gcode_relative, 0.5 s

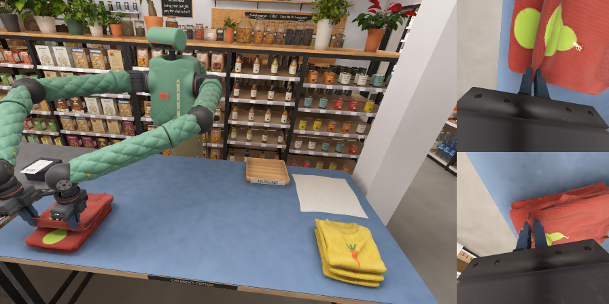R 969 -257 87, -1 23 -97, -100 -3 0, 8. L 965 -108 87, 0 -13 -99, -100 -2 0, 7. Base. Camera 1460 455 711, -87 -5 -49, -9 99 5

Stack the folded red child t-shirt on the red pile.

T1 G91 G1 X10.0 Y0.1 Z-17.8 A0.4 B-2.4 C0.2 S7.2
T2 G91 G1 X10.8 Y-0.3 Z-17.7 A0.2 B-2.3 C0.0 S4.1
